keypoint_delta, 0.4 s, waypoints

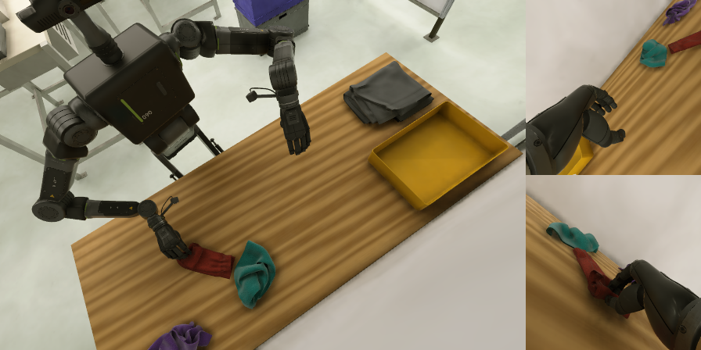R -434 965 119, 36 82 -45, 51 -58 -64, 6, tips 15 34 125, 21 56 127, 4 55 126, -13 49 123, -27 49 109. L -4 717 430, 0 100 0, -23 0 97, 45, tips 15 -17 125, 21 -77 125, 4 -77 125, -13 -76 121, -27 -79 109. Base. Camera 1786, -12 91 40, 99 14 0

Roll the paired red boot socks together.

R489504502503497498497504506t501514496i499489497m501496498r500498499l500501500 L501500499500501496498501505t500500500i500501500m500499500r500500500l500500500 B500500500
